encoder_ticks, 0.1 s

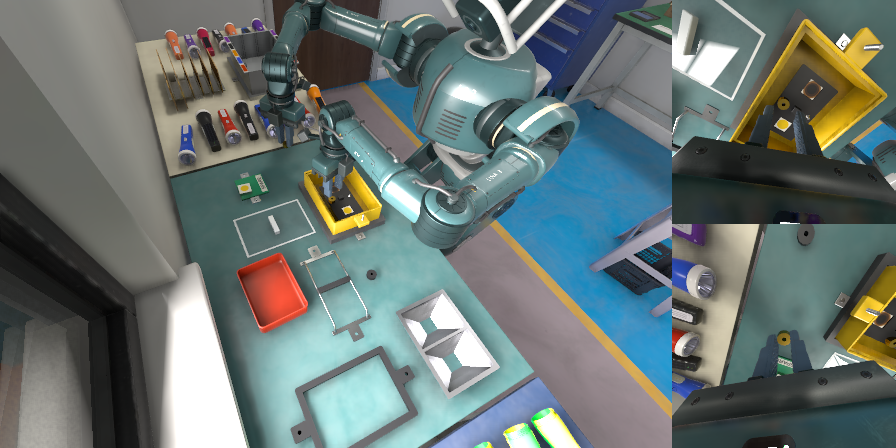R joints 104 46 -101 104 -81 87 -160, 453 -201 97, -1 0 -100, -60 80 0, 18. L joints 91 17 -88 101 91 -93 -164, 401 5 81, 0 1 -100, -93 -37 0, 30. Torso joints 247. Base. Camera 677 506 690, -30 -52 -80, -90 44 5
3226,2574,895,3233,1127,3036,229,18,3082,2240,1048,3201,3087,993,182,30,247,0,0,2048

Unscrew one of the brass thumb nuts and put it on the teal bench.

3182,2584,858,3225,1074,2978,246,0,3065,2243,1035,3203,3065,1012,182,30,247,0,0,2048
